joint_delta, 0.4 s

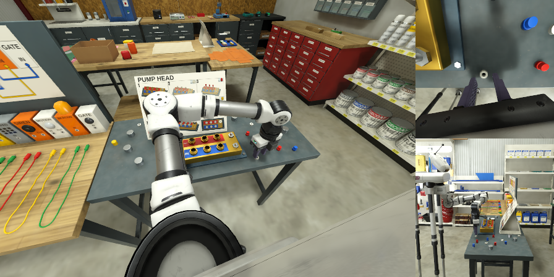R joints -6 101 92 114 81 84 65, 520 -354 39, 0 -1 -100, 13 -99 1, 34. Torso joints 601. Base. Head -18 48. Camera 245 -24 541, 64 -21 -74, -31 -95 0

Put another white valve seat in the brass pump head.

R499487521503520486500500
